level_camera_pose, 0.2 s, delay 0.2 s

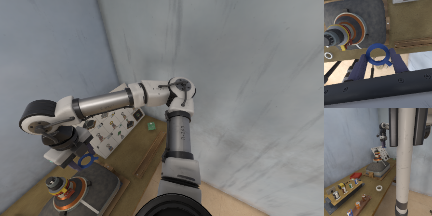R -278 422 200, 0 100 2, 36 -2 93, 52. Base. Head 13 41. Camera 728, 0 66 75, 100 0 0
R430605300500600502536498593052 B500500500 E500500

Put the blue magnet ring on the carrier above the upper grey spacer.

R421600293499600502563499577042 E501500
